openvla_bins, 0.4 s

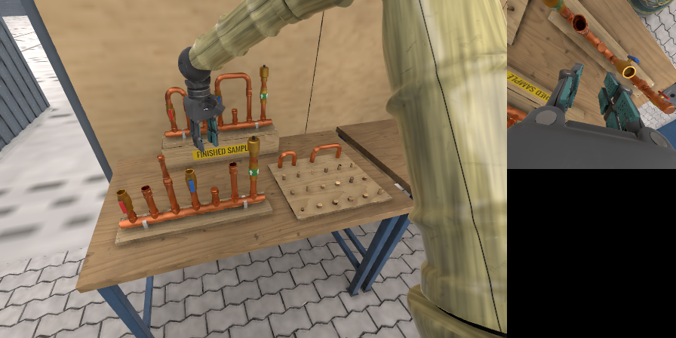R -153 -89 749, 0 80 60, -77 38 -51, 39. Base. Head -14 37. Camera 650, 0 -80 -60

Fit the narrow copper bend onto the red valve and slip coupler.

186 122 179 128 83 93 89 128 128 128 128 128
